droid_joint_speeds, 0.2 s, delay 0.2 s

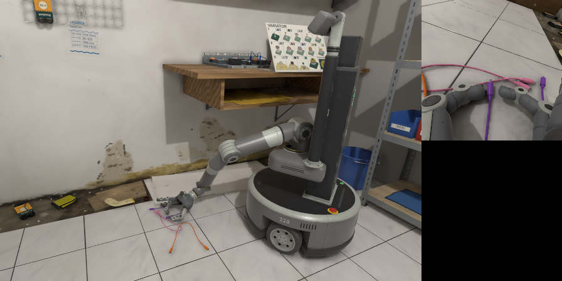R joints -45 101 -36 73 -3 -83 140, 659 377 16, 37 79 -49, 93 -33 18, 23, tips 0 -24 157, 30 124 157, 0 22 160, -30 124 157. Torso joints 193. Base. Camera -241 1400 985, 49 -80 -34, -85 -53 3

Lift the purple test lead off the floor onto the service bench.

[0.03, 0.03, 0.01, -0.08, 0.00, 0.01, 0.01, 0.85, 0.000, 0.000, 0.000, 0.000, 0.000, 0.000, 0.000, 0.000, 0.000, 0.000, 0.000, 0.000, 0.000, 0.000, 0.000, 0.00]
